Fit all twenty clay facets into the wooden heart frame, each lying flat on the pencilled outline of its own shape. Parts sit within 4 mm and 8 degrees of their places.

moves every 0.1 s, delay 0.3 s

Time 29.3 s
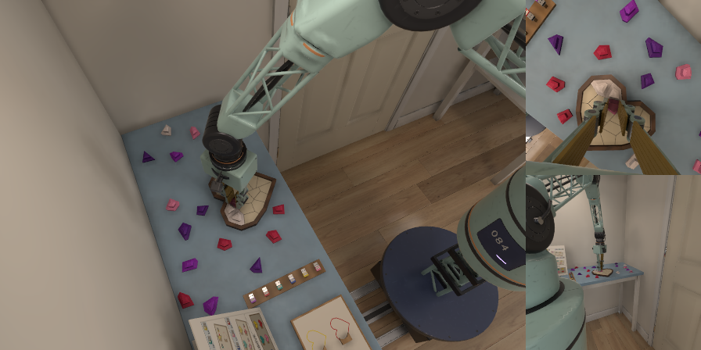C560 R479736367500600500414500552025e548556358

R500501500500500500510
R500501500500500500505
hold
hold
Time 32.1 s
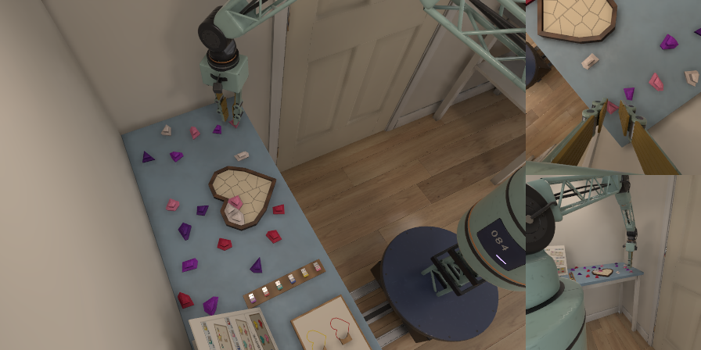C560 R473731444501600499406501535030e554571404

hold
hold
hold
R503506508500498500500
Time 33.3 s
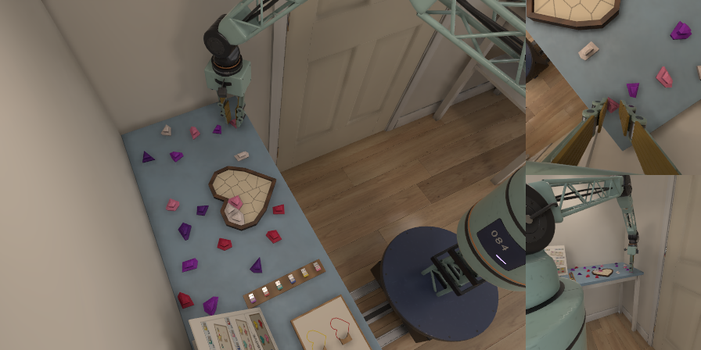C560 R474738448500600500405500533030e553576407

hold
hold
R500498500
R500488500
R500478498500501500500
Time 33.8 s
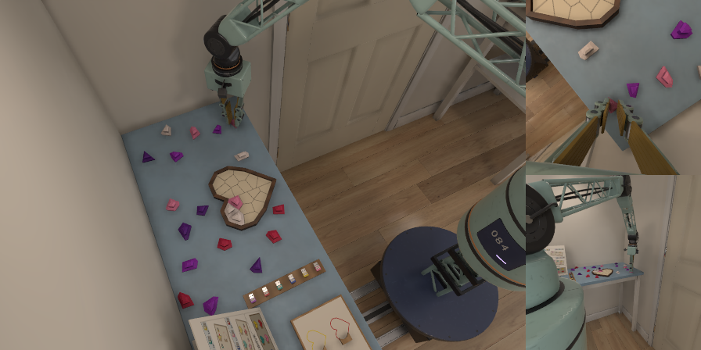C560 R474738448500600500405500533019e553576407

R500476489500507500500
R500483477500515500500
R499490463500524499500
R499495452499530499500
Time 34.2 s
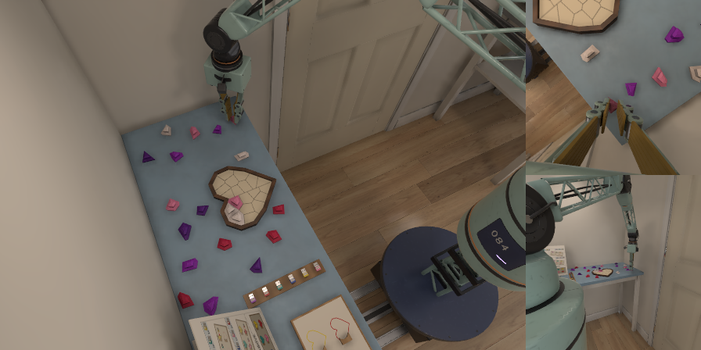C560 R474731446499600500407499537019e555570405

R498496447499533499500
R499493447499534499500
R499494448499533499500
R499497450499533499500
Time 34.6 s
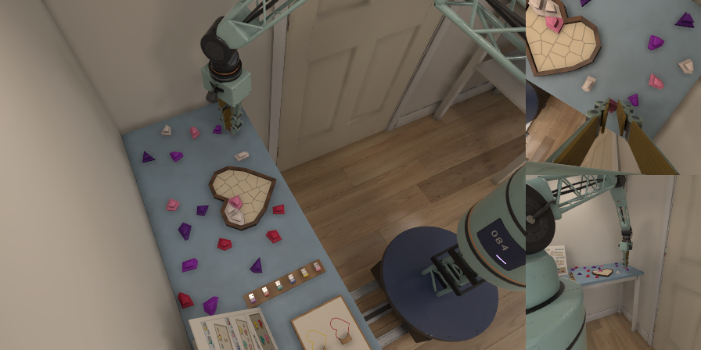C560 R474727423499600501437499577019e554562393

R499500450498533499500
R499502450498532500500
R499504450499532500500
R499506450499532500500
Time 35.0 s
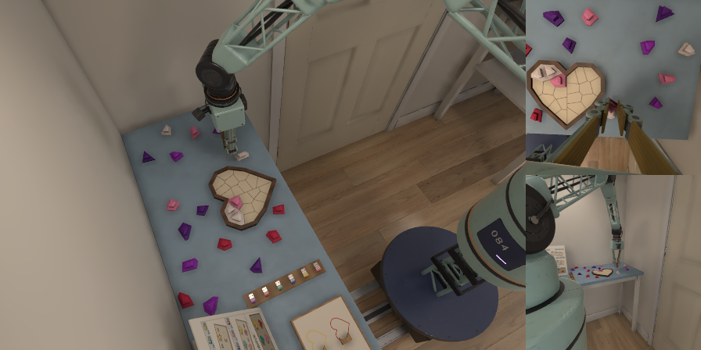C560 R474726403500600501477499597019e552557379

R498506454499529500500
R499506466498522500500
R500506479498514500500
R500509492
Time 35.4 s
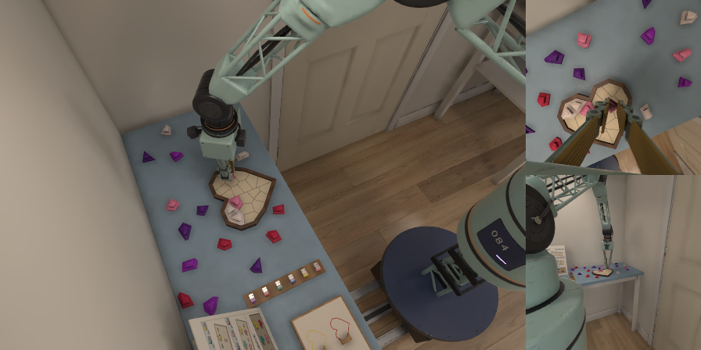C560 R473729380500600502529498596019e550555366

R500510499499501500500
R500507501
R500503500
hold
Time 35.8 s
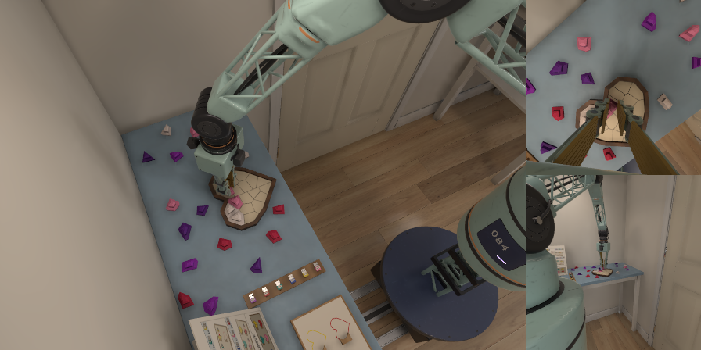C560 R473733376500600500537500593019e548558363

hold
hold
hold
R500504500
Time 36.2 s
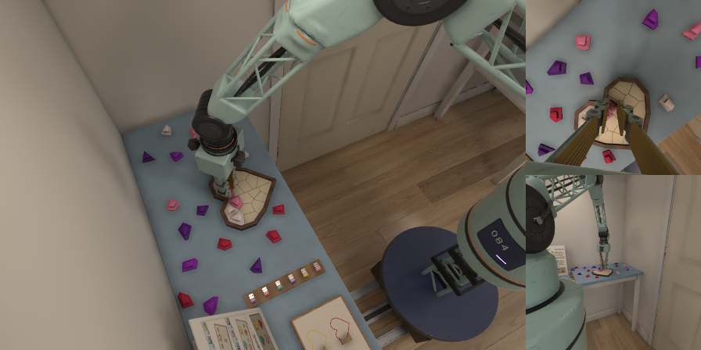C560 R473733376500600500537500593019e548558363

R500508500
R500509499
R500505498
R500502498
hold
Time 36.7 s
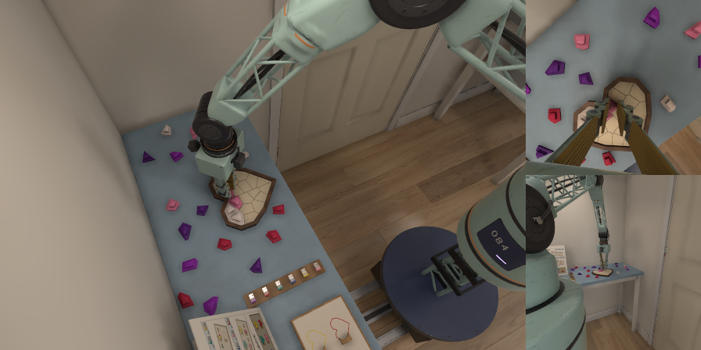C560 R473736376500600500537500593019e547560363

hold
R500501500500500500510
R500501500500500500505
hold
hold
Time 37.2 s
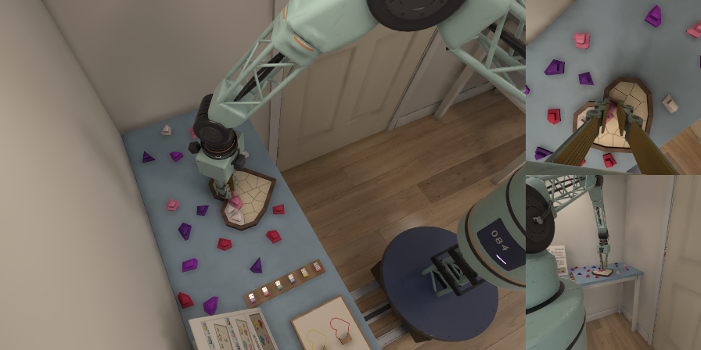C560 R473736376500600500537500593019e547560363

R500493500
R500483500
R499480494500499500500
R496486484500496501500
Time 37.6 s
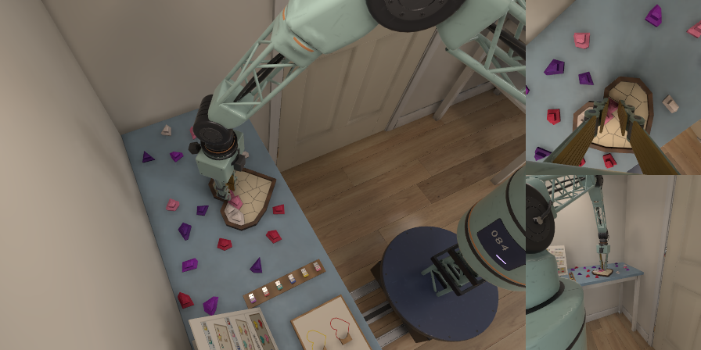C560 R473735376500600500537500593024e547559363

R491492471501492502511
R488491458501489503500
R486489449501487504500
R486490448501487505500
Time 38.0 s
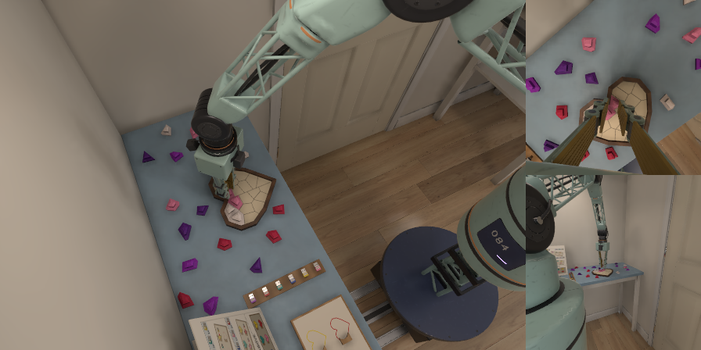C560 R471729369498600501531500595024e549554358

R486492448501487505500
R485494449500486505500
R485496448499486505500
R485499449499487505500
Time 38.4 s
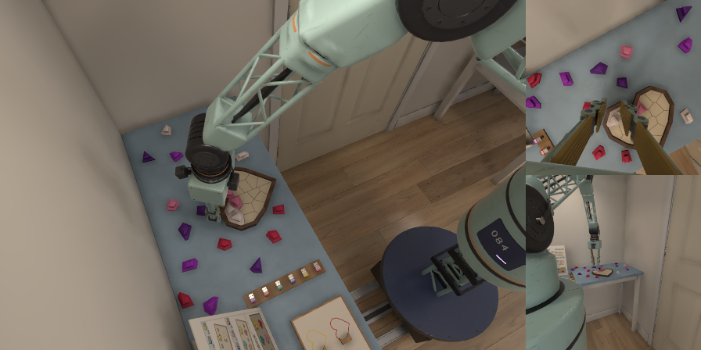C560 R466725349492600502514499599035e550551343

R485503449499487505500
R485505449498486505500
R486506449497486505500
R486507450497487505500
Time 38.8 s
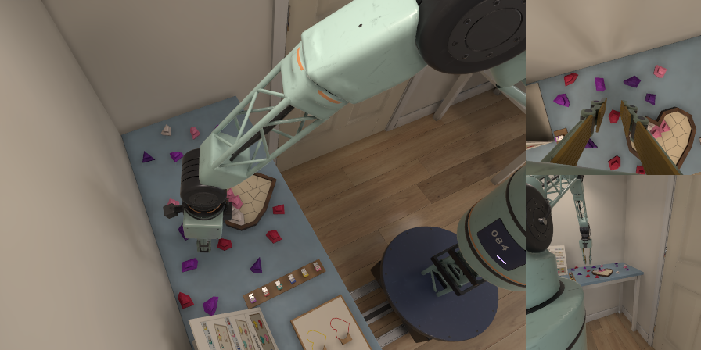C560 R460724326485599500493499600035e550552329

R487507457498489505500
R491506470498492504500
R495506483498495503500
R498509494
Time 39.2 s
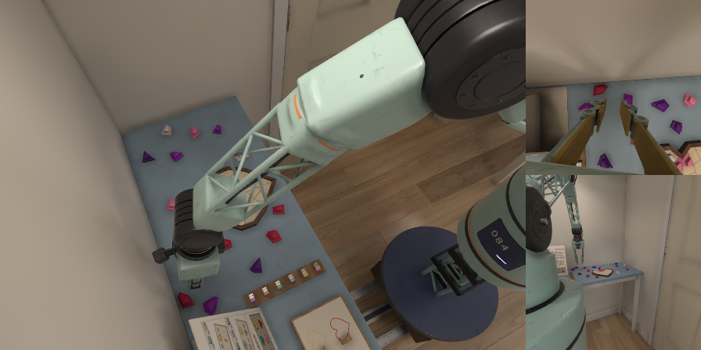C560 R454726304480598495473499596035e549556318

R500510500
R500507502
R500503501
R500501500499500500500
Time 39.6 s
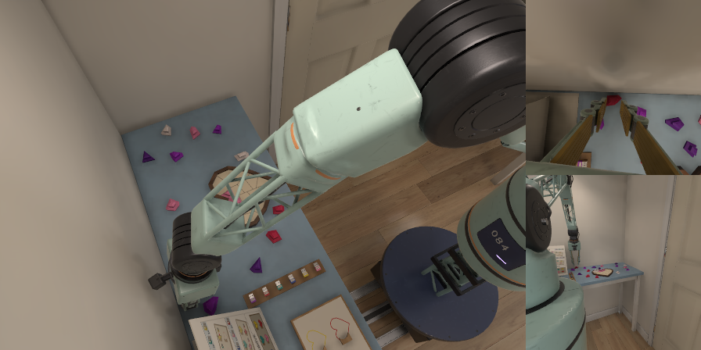C560 R452730297477597493467499594035e548559316

hold
hold
hold
R495507498500500500497
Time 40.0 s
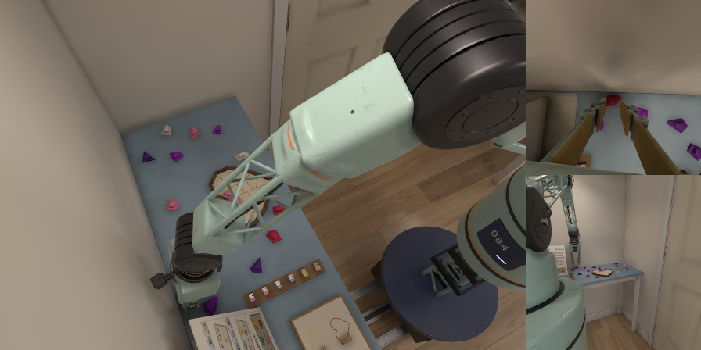C560 R452731297477597492467500594035e547559317

R491513497
R493516498500499500500
R498512499
R500508500
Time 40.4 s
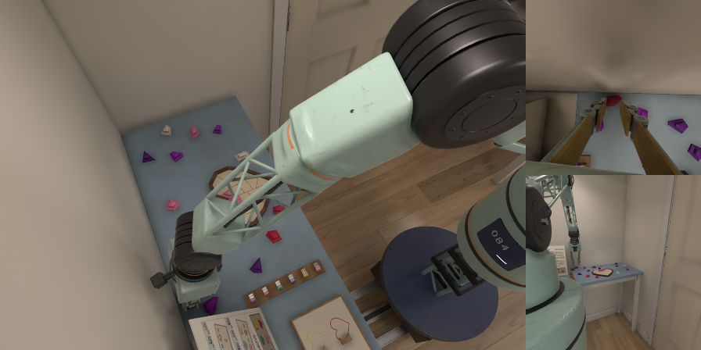C560 R451733297477597492467500594035e545563316

R500504500500500501488
R500500500
hold
hold
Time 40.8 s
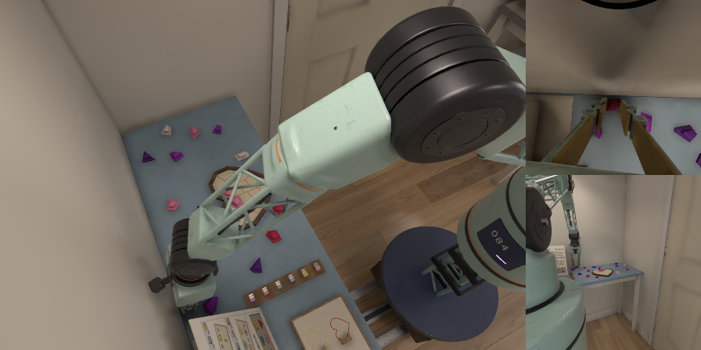C560 R449738297477597492466500594029e544566316

R500499500
R502492501
R504485503
R510481506
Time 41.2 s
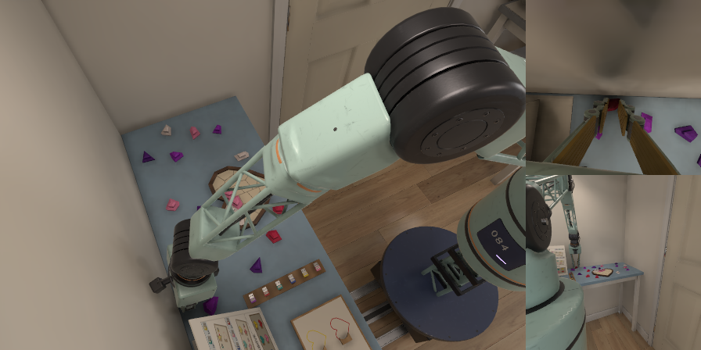C560 R449738297477597492466500594025e544566316

R515483510500502499500
R516485515500508499500
R515489519500515499500
R515494522500520498500
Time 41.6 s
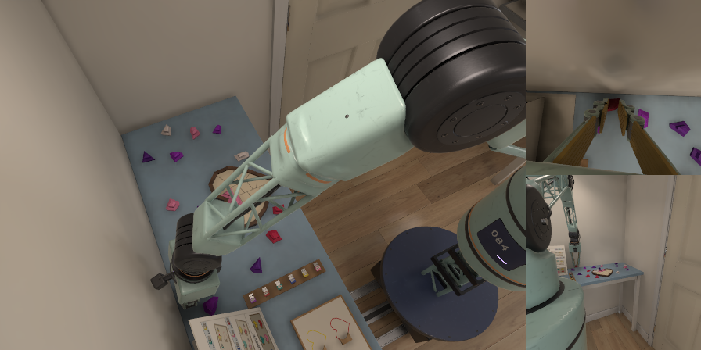C560 R452732298476597492467500594025e548558318

R517496524501523498500
R518496525501524499500
R518496524502523499500
R518496525502523499500
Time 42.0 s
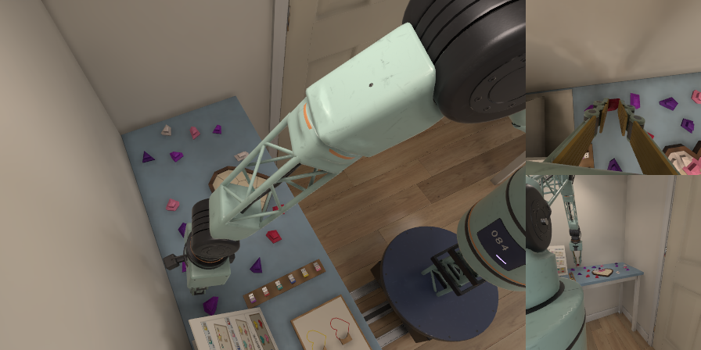C560 R460727309475597498495501600025e552551321

R518496525501524499500
R518497526501525499500
R519499527501526498500
R520500529502528498500
